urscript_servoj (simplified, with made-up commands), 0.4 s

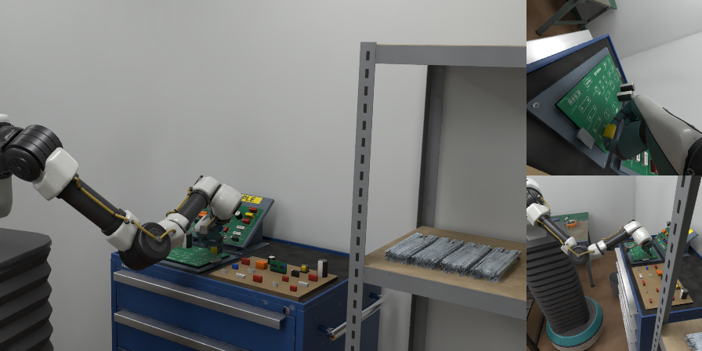R joints 28 34 83 65 -77 -86, 574 -377 29, 49 -11 -86, 27 96 3, 12, tips 15 27 124, 15 63 125, 6 45 64, -10 41 58, -22 41 52. Torso joints 452. Base. Camera -1174 -1110 590, 93 31 -18, 32 -95 3
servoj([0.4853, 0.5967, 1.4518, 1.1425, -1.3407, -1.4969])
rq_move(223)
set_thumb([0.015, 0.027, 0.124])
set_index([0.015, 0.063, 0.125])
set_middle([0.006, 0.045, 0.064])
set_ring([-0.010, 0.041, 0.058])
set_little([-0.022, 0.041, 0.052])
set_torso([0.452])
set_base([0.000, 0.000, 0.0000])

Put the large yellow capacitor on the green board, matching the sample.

servoj([0.4810, 0.5935, 1.4466, 1.1412, -1.3346, -1.5037])
rq_move(255)
set_thumb([0.016, 0.034, 0.122])
set_index([0.016, 0.056, 0.123])
set_little([-0.021, 0.041, 0.052])
set_base([0.000, 0.000, 0.0001])
